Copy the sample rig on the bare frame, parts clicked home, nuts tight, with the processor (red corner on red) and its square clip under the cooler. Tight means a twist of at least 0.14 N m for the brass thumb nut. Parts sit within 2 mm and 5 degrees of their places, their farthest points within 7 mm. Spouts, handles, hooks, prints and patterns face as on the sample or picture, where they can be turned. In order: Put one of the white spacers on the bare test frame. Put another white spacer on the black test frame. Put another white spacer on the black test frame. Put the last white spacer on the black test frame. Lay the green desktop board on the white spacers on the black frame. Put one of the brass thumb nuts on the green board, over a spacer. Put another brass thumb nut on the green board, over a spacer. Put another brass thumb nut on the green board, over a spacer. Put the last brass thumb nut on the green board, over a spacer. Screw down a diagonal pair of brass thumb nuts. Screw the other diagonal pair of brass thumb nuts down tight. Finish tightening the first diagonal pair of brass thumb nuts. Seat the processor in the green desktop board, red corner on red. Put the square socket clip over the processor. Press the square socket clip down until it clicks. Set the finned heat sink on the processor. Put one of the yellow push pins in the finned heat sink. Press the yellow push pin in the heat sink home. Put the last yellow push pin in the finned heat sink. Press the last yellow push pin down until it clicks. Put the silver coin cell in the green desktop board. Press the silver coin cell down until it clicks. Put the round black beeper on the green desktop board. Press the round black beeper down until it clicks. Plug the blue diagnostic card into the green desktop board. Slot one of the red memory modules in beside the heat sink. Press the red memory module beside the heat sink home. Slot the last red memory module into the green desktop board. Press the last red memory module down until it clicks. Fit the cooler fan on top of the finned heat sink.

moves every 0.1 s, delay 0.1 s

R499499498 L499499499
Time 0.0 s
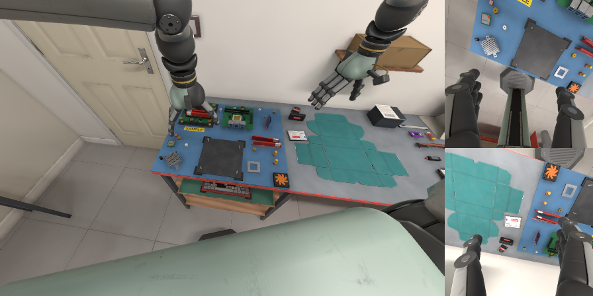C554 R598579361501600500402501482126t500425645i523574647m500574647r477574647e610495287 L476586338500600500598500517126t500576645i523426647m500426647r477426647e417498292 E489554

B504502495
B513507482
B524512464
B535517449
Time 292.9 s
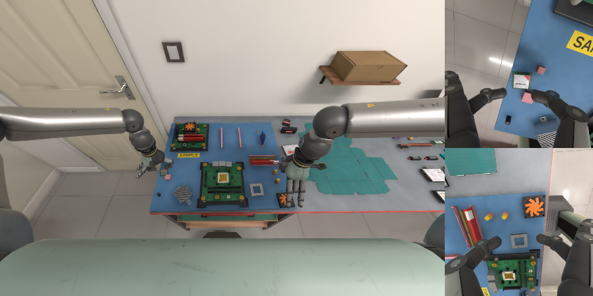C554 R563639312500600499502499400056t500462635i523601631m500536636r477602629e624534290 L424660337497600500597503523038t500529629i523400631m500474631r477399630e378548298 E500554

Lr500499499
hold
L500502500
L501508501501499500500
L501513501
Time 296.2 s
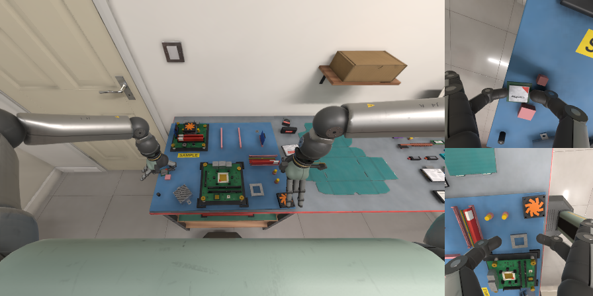C554 R563639312500600499502499400056t500462635i523601631m500536636r477602629e624534290 L426669338497600501597502524034t500526629i523400632m500475631r477397629e380554301 E500554

Lt500499499i500500499m500505498r500505504
Li500502501r500506505
Li500502502r500506505
Li500501501r500506505
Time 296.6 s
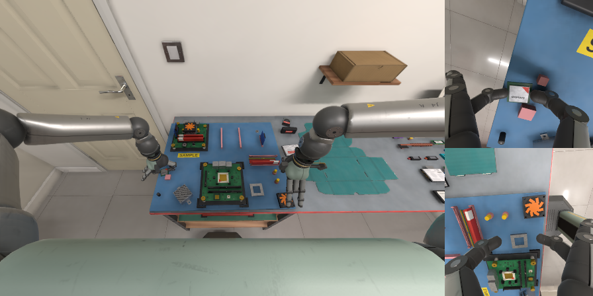C554 R563639312500600499502499400056t500462635i523601631m500536636r477602629e624534290 L426669338497600501597503524034t500527629i523404635m500476631r477401632e380554301 E500554

Lr500506505
Lr500505504
hold
Li500501500r500500499
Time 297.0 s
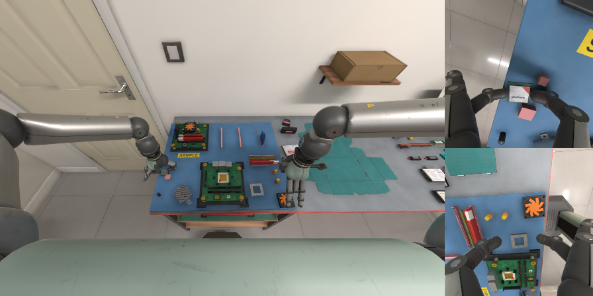C554 R563639312500600499502499400056t500462635i523601631m500536636r477602629e624534290 L426669338497600501597503524034t500527629i523405635m500476631r477407637e380554301 E500554

hold
Lr500500499
Li500504503r500503502
hold
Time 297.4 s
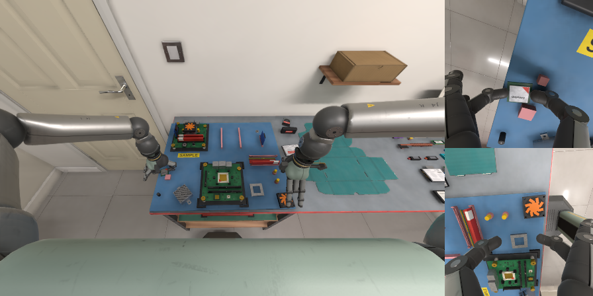C554 R563639312500600499502499400056t500462635i523601631m500536636r477602629e624534290 L426669338497600501597503524034t500527629i523406636m500476631r477408637e380554301 E500554

L500498499
L500495499
L500493500
L500492500
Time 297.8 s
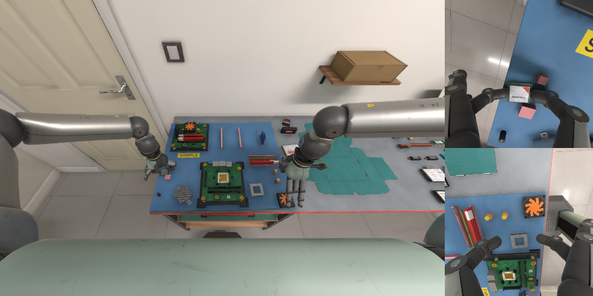C554 R563639312500600499502499400056t500462635i523601631m500536636r477602629e624534290 L426668338497600501597503524034t500527629i523410639m500476631r477411639e380553301 E500554

L500492500
L500493500
hold
hold
